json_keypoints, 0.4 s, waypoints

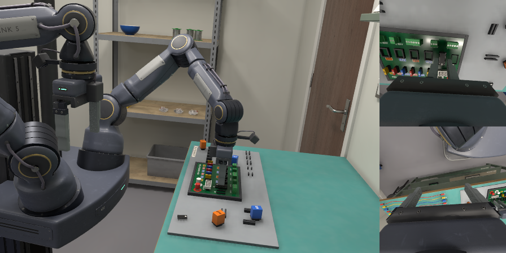R 219 -261 282, 0 0 -100, 0 100 0, 110. L 486 122 49, 0 0 -100, 10 -100 0, 21. Base. Camera 570 -862 526, -19 93 -30, 97 22 7
{"right": {"points": [219.7, -260.8, 402.3, 219.4, -325.8, 282.3, 219.5, -195.8, 282.3]}, "left": {"points": [485.8, 121.7, 168.9, 488.2, 101.6, 48.8, 484.2, 142.1, 48.9]}, "base": [0.0, 0.0, 0.000]}

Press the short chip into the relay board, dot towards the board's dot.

{"right": {"points": [219.4, -261.2, 402.0, 219.4, -326.3, 282.1, 219.4, -196.3, 282.0]}, "left": {"points": [428.7, -19.9, 184.6, 434.3, -39.8, 64.6, 423.9, -0.5, 64.5]}, "base": [-0.1, 0.0, 0.000]}
